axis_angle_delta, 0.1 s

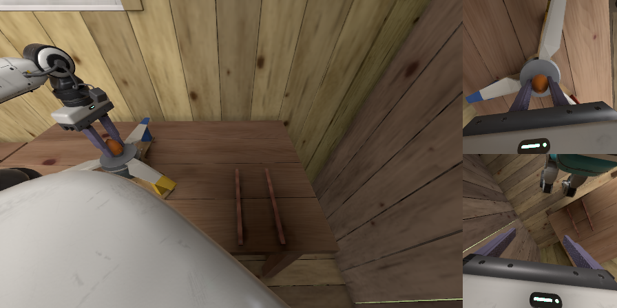R 404 -175 408, 0 0 -100, 0 100 0, 128. L 200 592 125, 0 0 -100, -88 -48 0, 42. Base. Head 37 45. Camera 135 49 479, 56 43 -71, 60 -80 0

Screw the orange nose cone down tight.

right position: 0.0 0.0 0.0
left position: 0.1 0.1 0.0; rotation: 0.00 0.00 -1.00 1.5; gripper: 6.3
base: 0.0 0.0 0.0
